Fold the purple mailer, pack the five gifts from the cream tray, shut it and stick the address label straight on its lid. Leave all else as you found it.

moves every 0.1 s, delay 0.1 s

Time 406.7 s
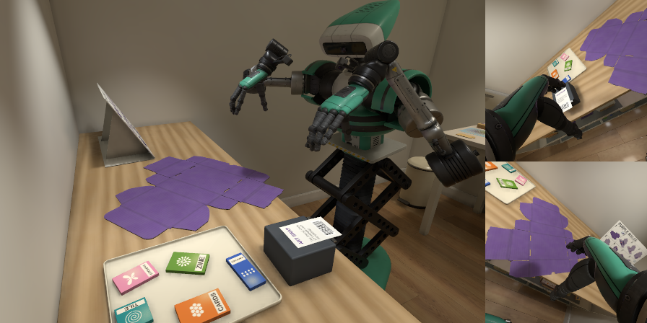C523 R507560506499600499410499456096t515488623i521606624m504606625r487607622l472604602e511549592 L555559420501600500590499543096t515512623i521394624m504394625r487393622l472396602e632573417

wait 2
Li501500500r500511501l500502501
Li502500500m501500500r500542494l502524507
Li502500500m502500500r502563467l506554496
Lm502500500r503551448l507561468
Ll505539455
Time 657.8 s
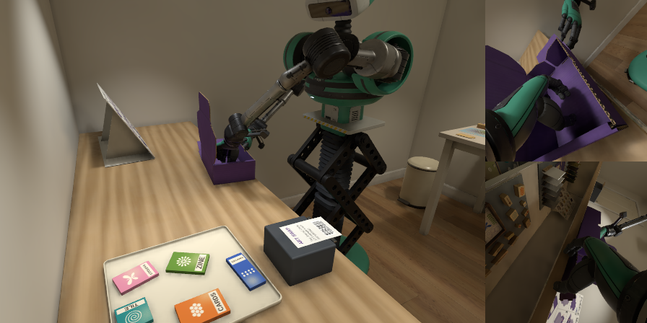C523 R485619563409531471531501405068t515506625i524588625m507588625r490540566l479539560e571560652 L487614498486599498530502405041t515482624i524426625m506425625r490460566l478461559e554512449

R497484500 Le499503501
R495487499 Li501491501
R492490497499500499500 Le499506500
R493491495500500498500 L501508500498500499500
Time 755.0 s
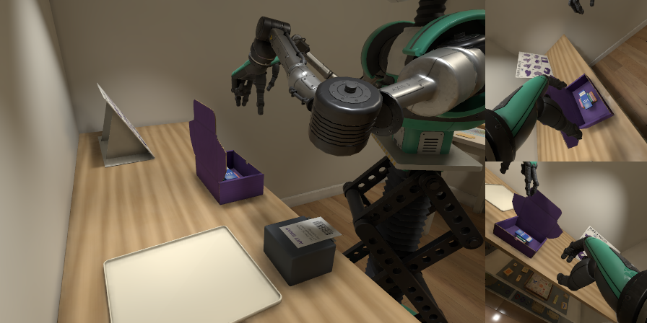C523 R521547547477596483418471450033t515523624i524571626m506571625r491540566l478539560e618556562 L507546456494600497545500411096t515513623i523396625m506393625r490460566l479461560e539530360

R500498500
L501498500
B500497503
B501490511
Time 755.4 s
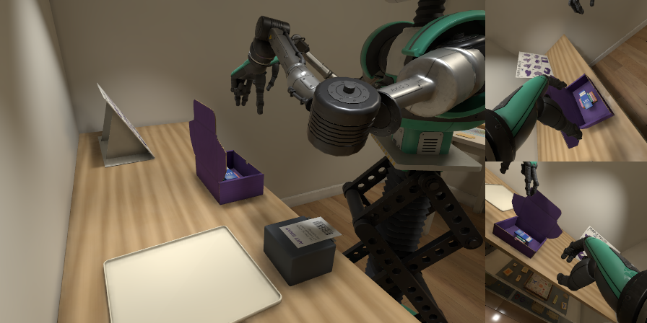C523 R521546547477596483418471450033t515523624i524571626m506571625r491540566l478539560e617556563 L507546456494600497545500411096t515513623i523396625m506393625r490460566l479461560e540529360

B503481520
B504472529
B505465537
B507458544
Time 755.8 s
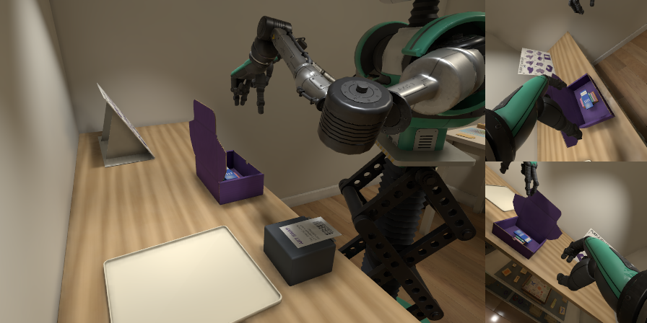C523 R513546550478596481423471443033t515523624i524571626m506571625r491540566l478539560e608556574 L506546458494600497552500415096t515513623i523396625m506393625r490460566l479461560e547529365

B508452550
B509448555
B510445559
B511442561
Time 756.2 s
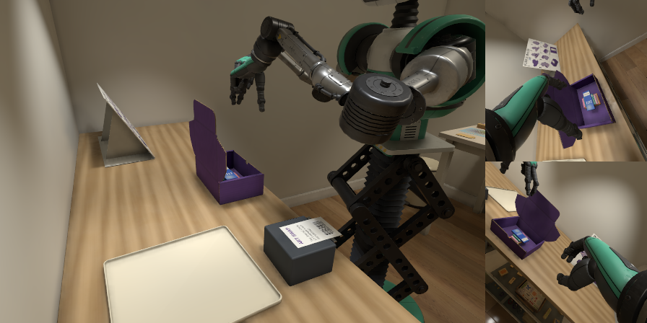C523 R497546554482596478433471431033t515523624i524571626m506571625r491540566l478539560e586556593 L505546462494600496565500424096t515513623i523396625m506393625r490460566l479461560e560529377

B511441562
B510441562
B510443560
B509446557
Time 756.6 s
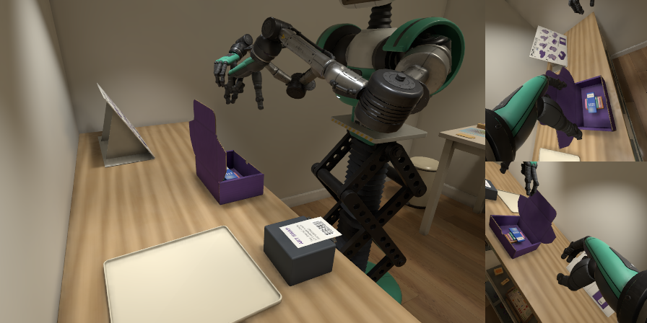C523 R477546555486596475447471420033t515523624i524571626m506571625r491540566l478539560e558556610 L503546467495600495578500438096t515513623i523396625m506393625r490460566l479461560e573529393

B508451552
B507457546
B506463539
B505470531
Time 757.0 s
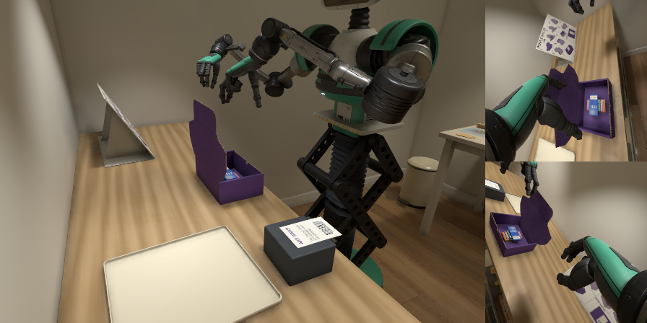C523 R463546554490596473459471414033t515523624i524571626m506571625r491540566l478539560e535556619 L500546470496600494586500449096t515513623i523396625m506393625r490460566l479461560e580529407

B503478523
B502487514
hold
hold
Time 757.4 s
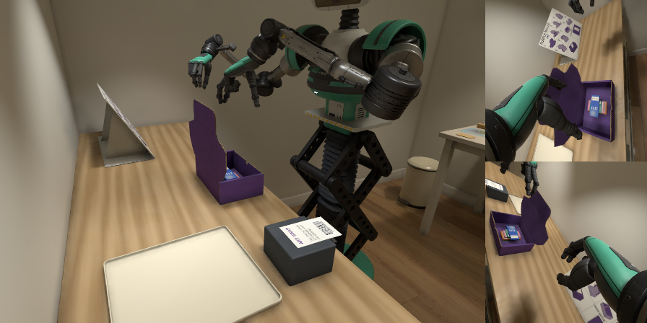C523 R458546553491596473463471412033t515523624i524571626m506571625r491540566l478539560e527556622 L499546471497600494588500453096t515513623i523396625m506393625r490460566l479461560e582529411

hold
hold
hold
hold
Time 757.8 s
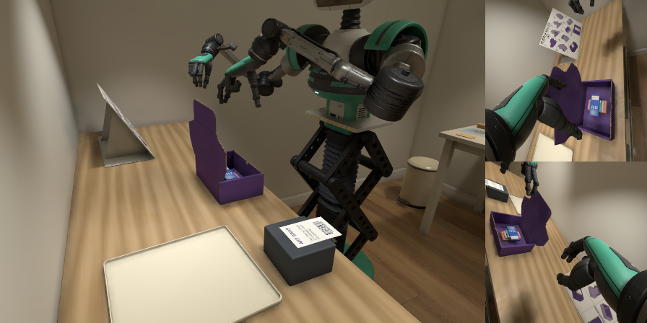C523 R458546553491596473463471412033t515523624i524571626m506571625r491540566l478539560e528556622 L499546471497600494588500453096t515513623i523396625m506393625r490460566l479461560e582529411

hold
hold
R502497487500504500500t500498501i500501500m500502500 L506509495497505505500t500499500i501501500m500501500
R503496475500507500500t500497501i500503500m500504500 L510518492494511509500t500493502i501506501m500507500
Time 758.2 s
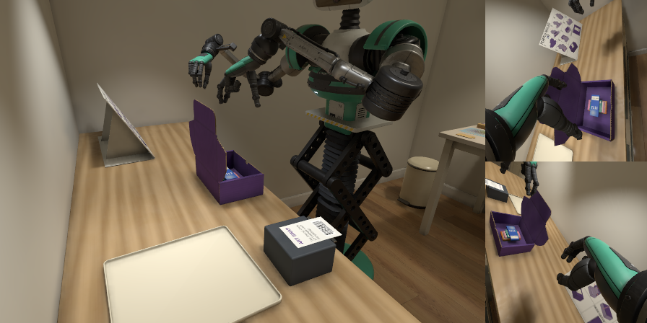C523 R458546551491596473461471413033t515523624i524571626m506571625r491540566l478539560e527556621 L500547470494599492587502451096t515513623i523397625m506394625r490460566l479461560e584530411

R504494469500508501500 L512522490493513511500t500488502i500510500m500512500
R504494469500508501500 L512521490493513511500t500486501m500512500
R503494470500509501500 L513522490493513510500i500504498m500512500
R503495471500509501500 L512522490493513510500i500506499m500512500
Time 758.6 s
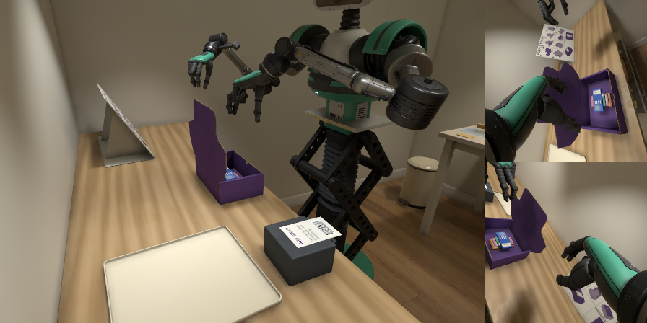C523 R459544537487596475450472418039t514520625i524574626m506574625r491540566l478539560e523554619 L504557465476596485575509434074t515497626i523408626m506408625r490460566l479461560e597534407

R503495471499508501500 L512522490493513511500t500496499i500511500m500512500
R503495470499508501500 L512522490494513511500t500491500i500512500m500512500
R503494470500509501500 L512522490494513511500t500489500i500511500m500512500
R504494470500509501500 L512522490493513511500t500490500i500510500m500505500
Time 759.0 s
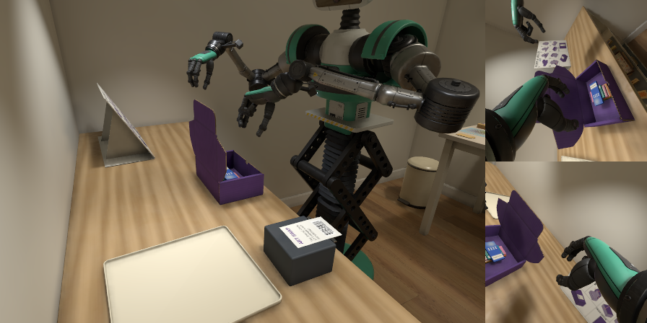C523 R460541523482596477439471426039t514520625i524574626m506574625r491540566l478539560e516552614 L509567461455587482556513418049t515488625i523423626m506425625r490460566l479461560e612534405

R504495469500508501500 L512522489493512510500t500490500i500505500m500505500
R504496468500508500500 L511523490494512509500t500501500i500501500m500502500
R504496466499509500500 L508523491494510508500t501492499i500505499m500507499r500500498l500499499
R505497463499510501500 L505523491495508507500t500499500i500502500m500501500r500500499
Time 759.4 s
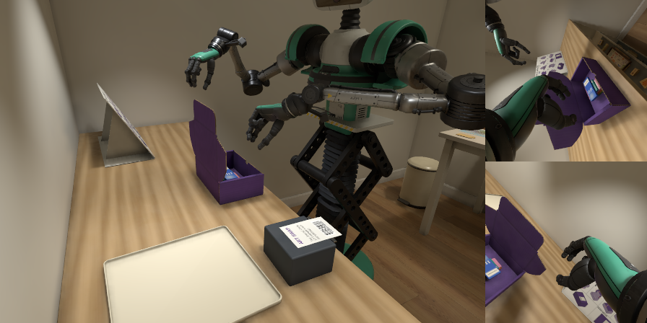C523 R462540509479596479430471435039t514520625i524574626m506574625r491540566l478539560e509553601 L512577457441579483541511409037t515481624i523428625m506430625r490460565l478461559e623532405

R507498458500510501500 L502524493497506505500t500495499i500502499m500502499
R508499454500511501500 L499524495498504503500t501484497i500507499m500506498r500500498l501500498
R509499451500511501500 L497524496t500498500i500499500m500499500r500500501l501501501
R510500450500511501500 L495524497
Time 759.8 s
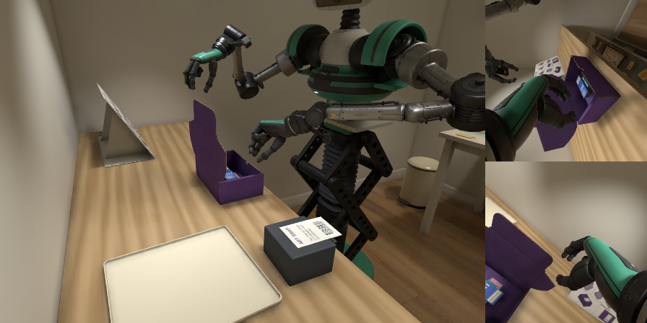C523 R465539491476595482421470446039t514520625i524574626m506574625r491540566l478539560e503553581 L512586455437576484536510407023t516471623i523432624m506433624r490460564l479461558e624534405

R510500449500512502500 L495524497
R509500453500511502500 L495521498
R506500471500507501500 L497513499
R503500490 L499504500t500501500m500499500
